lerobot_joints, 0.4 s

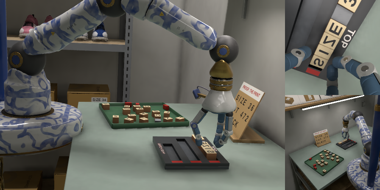R joints 28 51 5 67 -2 62 -20, 599 -240 58, 3 4 -100, 100 -7 2, 25, tips 0 -45 146, 7 4 146, -8 4 147. Torso joints 536. Base. Camera 259 -1115 372, 14 97 -21, 99 -14 5
{"j1.pos": 27.9, "j2.pos": 50.7, "j3.pos": 5.2, "j4.pos": 66.6, "j5.pos": -1.7, "j6.pos": 62.2, "j7.pos": -19.7, "grip.pos": 18, "thumb_x.pos": 0.0, "thumb_y.pos": -45.0, "thumb_z.pos": 146.3, "index_x.pos": 7.2, "index_y.pos": 4.2, "index_z.pos": 146.5, "middle_x.pos": -7.7, "middle_y.pos": 4.2, "middle_z.pos": 147.0, "t1.pos": 536.0, "forward.pos": 0.0, "left.pos": 0.0, "turn_left.pos": 0.0}

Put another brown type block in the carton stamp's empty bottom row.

{"j1.pos": 16.3, "j2.pos": 40.2, "j3.pos": 1.9, "j4.pos": 83.2, "j5.pos": -0.1, "j6.pos": 55.7, "j7.pos": 10.6, "grip.pos": 18, "thumb_x.pos": 0.0, "thumb_y.pos": -44.9, "thumb_z.pos": 146.3, "index_x.pos": 7.2, "index_y.pos": 4.1, "index_z.pos": 146.0, "middle_x.pos": -6.4, "middle_y.pos": 4.0, "middle_z.pos": 147.0, "t1.pos": 535.4, "forward.pos": 0.0, "left.pos": 0.1, "turn_left.pos": 0.0}
